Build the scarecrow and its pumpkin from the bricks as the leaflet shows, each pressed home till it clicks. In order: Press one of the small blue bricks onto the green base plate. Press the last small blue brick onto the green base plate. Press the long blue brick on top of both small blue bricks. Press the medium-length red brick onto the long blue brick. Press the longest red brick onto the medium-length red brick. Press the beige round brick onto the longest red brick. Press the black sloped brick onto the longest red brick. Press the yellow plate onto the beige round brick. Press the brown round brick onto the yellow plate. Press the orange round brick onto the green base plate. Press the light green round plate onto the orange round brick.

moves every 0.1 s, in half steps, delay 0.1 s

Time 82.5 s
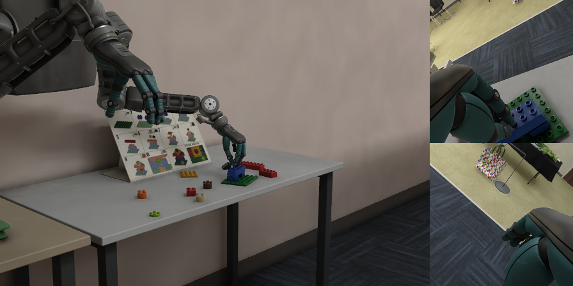C512 R463542525500600500586500449096t515488623i521606624m504606625r487607622e366545532 L516625773499600501409499540000t516457623i524447625m506448625r490460564e409562770

L500508500t500499500i500502500m500501500r500500497
Lr500500497
Lr500499498
L500502498r500499499
L498504498
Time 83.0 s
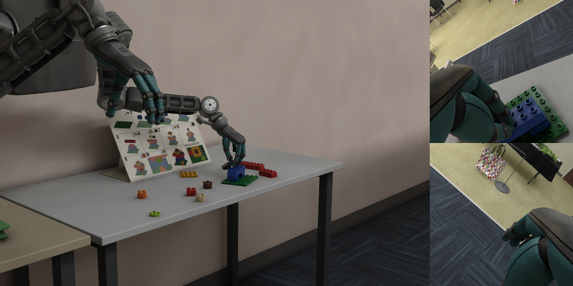C512 R463542525500600500586499449096t515488623i521606624m504606625r487607622e366545532 L517626773500600501409499540000t516457624i524448625m506449625r490459560e409562770

L495508497
L493512497
L493516495
L491522496
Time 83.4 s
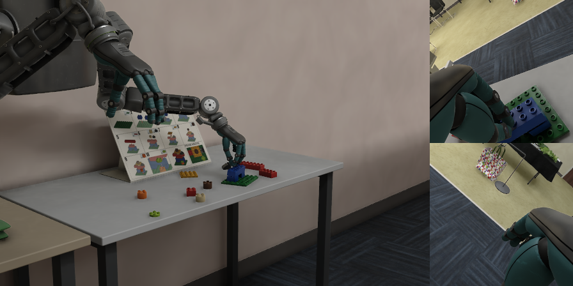C512 R463542525501600500586499449096t515488623i521606624m504606625r487607622e366545532 L517626773500600501409500540000t515457624i523449625m506449625r490458560e409563770

L488526494t500497499
L490526494
L488528494498500502500t500497499i501497501
Li501496501
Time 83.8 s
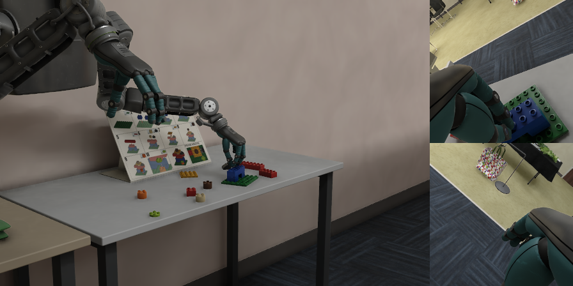C512 R463542526501600500586499449096t515488623i521606624m504606625r487607622e366545532 L517627772501600501409500541000t514459624i523452624m506450624r490458560e409563769

hold
hold
L489514498
L494502499t500497499
L500496498
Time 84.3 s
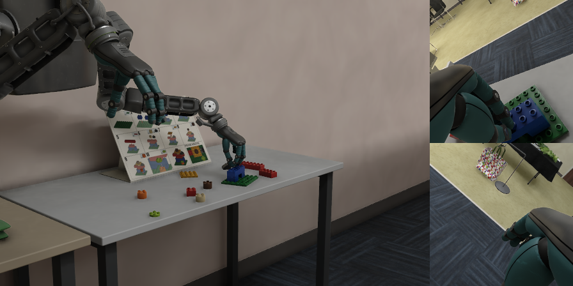C512 R463542525501600500586499449096t515488623i521606624m504606625r487607622e366545532 L517627772501600500409500541000t514459624i523451624m506450624r490458560e409563769

L503492497t500498499i501498501
L511492495
L515496495
L513500493
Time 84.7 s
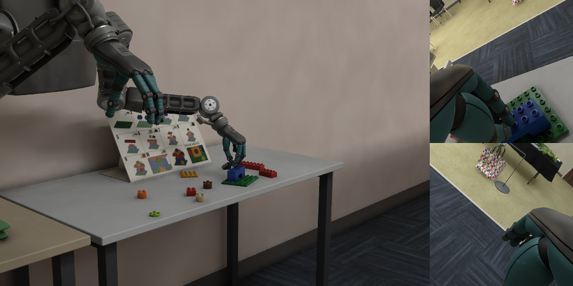C512 R463542525500600500586500449096t515488623i521606624m504606625r487607622e366545532 L517626772500600500409499540000t515458623i524447625m506449625r490458560e410563770

L507502496i499501500
L502506500
L500510500
R500500500 L498510498i500501499
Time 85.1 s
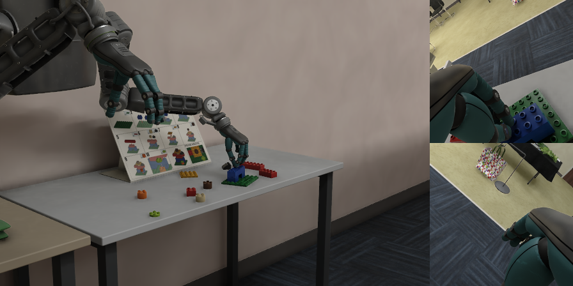C512 R463542525500600500586499449096t515488623i521606624m504606625r487607622e366545532 L519626771499600500409499540000t515458623i524447625m506449624r490458560e411563770

L496512499
L493516497
L491522498t499497499
L491526496t501487495i499505498m499505497
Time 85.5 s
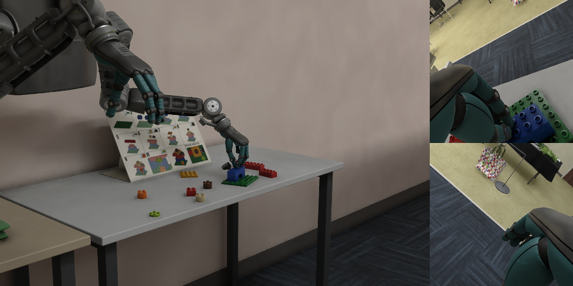C512 R463542525501600500586499449096t515488623i521606624m504606625r487607622e366545532 L520627771500600500409500540000t515458623i523449624m506449624r490458560e411563769

L489528496t502477489i497510496m499510494r500500499
Lt503472486i497512495m499513493r500499498
Lt505473487m499511494r500499497
Lt505473487m499511494
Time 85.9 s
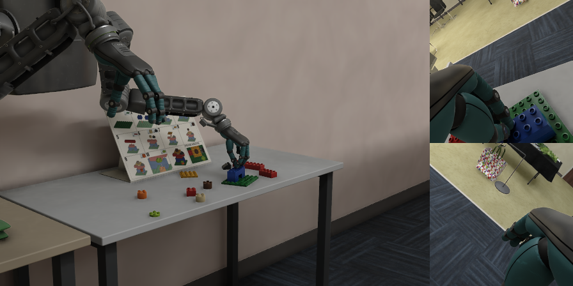C512 R463542525501600500586499449096t515488623i521606624m504606625r487607622e366545532 L520627770501600500409501540000t514456623i523452623m506450623r490458559e411564769

Lr499499498
Lt503476487i496509496
L493510495t502483492i497506497m498507496r500501501
L497498497t500499499i498497500m499499500r500501505
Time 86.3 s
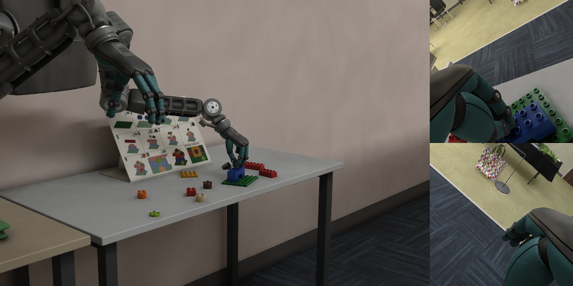C512 R463542526501600500586499449096t515488623i521606624m504606625r487607622e366545532 L520628771501600500409501540000t516453622i525452624m507451623r490457557e411564769

L502492498t499514502i501489502m499489502r501503507
L504488501t499513502i500491502m499491502r500502507
L509480504500494500500t499523502i501482502m500485501r500501505
L512474508500488500500t500521500i500481500m500482500
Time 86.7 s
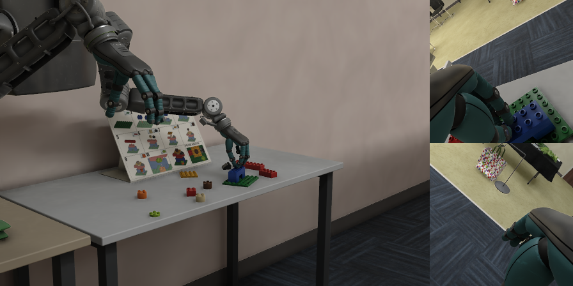C512 R463542525500600500586499449096t515488623i521606624m504606625r487607622e366545532 L520626770500600500409499540004t515462624i525443625m506443625r490460563e412563770

L521480512500478500500i499485500m500483500
L530488516500468500500i499492499
L535494517500462500500t500503500m500496500
L535498519500462500500
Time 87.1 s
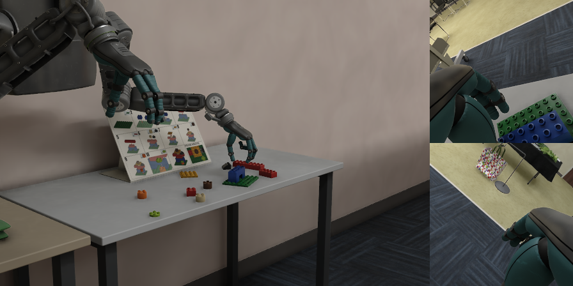C512 R463542525500600500586499449096t515488623i521606624m504606625r487607622e366545532 L524622773499600500403499525043t515482624i524425626m506424625r490459566e414564769

L535502519502462500500
L535502519502462500500
L535502519500464500500
L535504519500464500500
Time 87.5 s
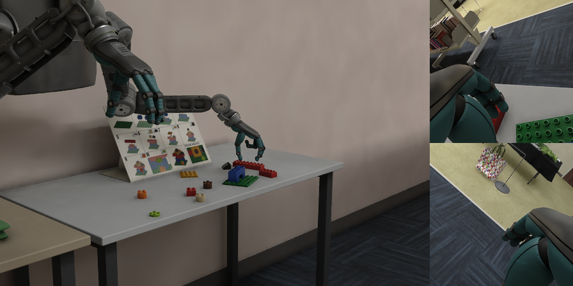C512 R463542525500600500586499449096t515488623i521606624m504606625r487607622e366545532 L532622777499600500400500496045t515483624i524424625m506423625r490459566e419567766

L535504519500462500500
L535506519500462500500
L535506519502462500500
L535508519502464500500
